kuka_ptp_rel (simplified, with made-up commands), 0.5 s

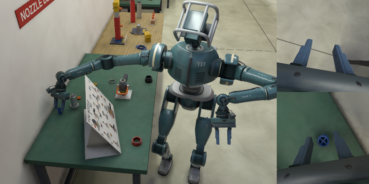R joints 45 76 -42 39 -86 68 -38, 409 -748 43, 36 -5 -93, -11 -99 1, 43. L joints 110 57 -117 134 51 -81 -79, 448 252 137, 60 22 -77, 33 -94 -1, 44. Torso joints 342. Base. Camera 1436 176 1114, -75 -28 -59, -34 94 -1

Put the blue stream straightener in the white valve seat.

R: PTP_REL {A1 -0.06, A2 0.01, A3 0.01, A4 0.02, A5 0.06, A6 -0.02, A7 -0.02}
R: GRIP(0.2)
